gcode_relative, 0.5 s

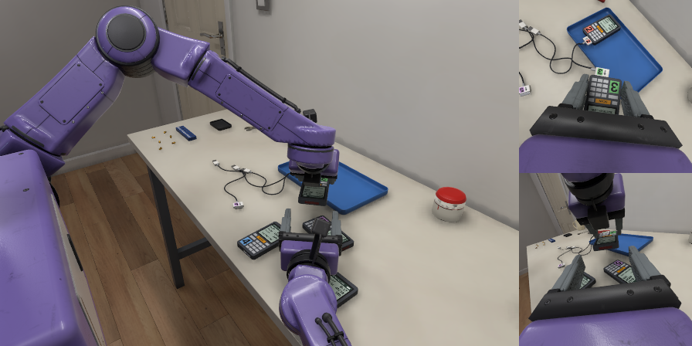R 528 67 863, 66 75 0, 75 -66 0, 80. L 628 169 877, 50 48 -72, 69 -73 0, 59. Camera 154 -362 1299, 45 74 -50, 84 -54 -4

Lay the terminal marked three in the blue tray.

T1 G91 G1 X-3.3 Y-3.6 Z-0.1
T2 G91 G1 X99.6 Y54.2 Z-17.3 A-0.2 B0.1 C-31.7 S49.1
